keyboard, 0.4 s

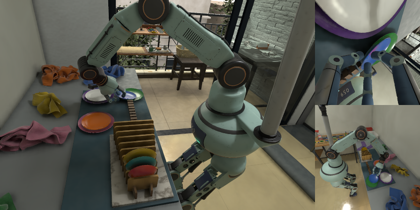R -150 500 857, 40 76 51, 46 -65 60, 19, tips 0 -17 147, 15 9 147, -15 9 147. Base. Camera 548, 5 53 85, 100 -9 0

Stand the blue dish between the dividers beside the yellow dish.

> f2 w1 x19 thumb 0 5 0 index -4 -2 1 middle 4 -3 1
